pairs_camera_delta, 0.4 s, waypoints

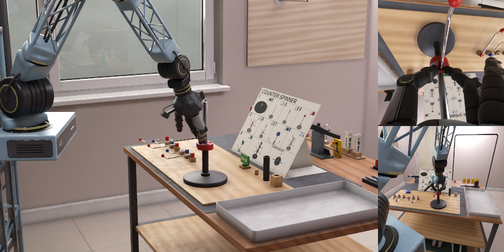R 36 31 2075, 31 82 48, -42 -33 84, 8, tips 0 -16 176, 30 108 170, 0 15 177, -30 95 177. Base. Camera 702, -1 -97 -24

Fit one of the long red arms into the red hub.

position x=-1 y=+9 z=+2 grip=-8 thumb thumb_x=+0 thumb_y=+10 thumb_z=-4 index index_x=+0 index_y=+1 index_z=+0 middle middle_x=+0 middle_y=-14 middle_z=-7 ring ring_x=+0 ring_y=+1 ring_z=-1 | base forward=+0 left=+0 turn_left=+0.0
